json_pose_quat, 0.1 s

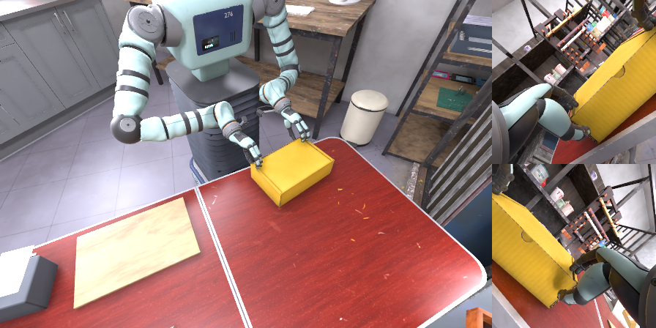R 472 -112 66, 53 0 -85, 85 1 53, 41, tips 13 13 104, 18 65 105, 3 69 106. L 467 85 66, 53 1 -85, -85 -1 -53, 42, tips 13 -13 104, 18 -64 105, 3 -70 106. Base. Camera 893 -396 636, -57 34 -75, 55 83 -5
{"right": {"position": [0.472, -0.112, 0.066], "rotation": [0.194, 0.676, 0.684, 0.194], "gripper": 0.041, "thumb": [0.013, 0.013, 0.104], "index": [0.018, 0.065, 0.105], "middle": [0.003, 0.069, 0.106]}, "left": {"position": [0.467, 0.085, 0.066], "rotation": [0.199, -0.684, 0.675, -0.192], "gripper": 0.042, "thumb": [0.013, -0.013, 0.104], "index": [0.018, -0.064, 0.105], "middle": [0.003, -0.070, 0.106]}, "base": [0.000, 0.000, 0.000]}

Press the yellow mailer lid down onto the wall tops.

{"right": {"position": [0.474, -0.113, 0.058], "rotation": [0.183, 0.679, 0.687, 0.184], "gripper": 0.026, "middle": [0.003, 0.054, 0.105]}, "left": {"position": [0.470, 0.086, 0.055], "rotation": [0.186, -0.687, 0.679, -0.180], "gripper": 0.027, "index": [0.018, -0.064, 0.106], "middle": [0.003, -0.052, 0.104]}}
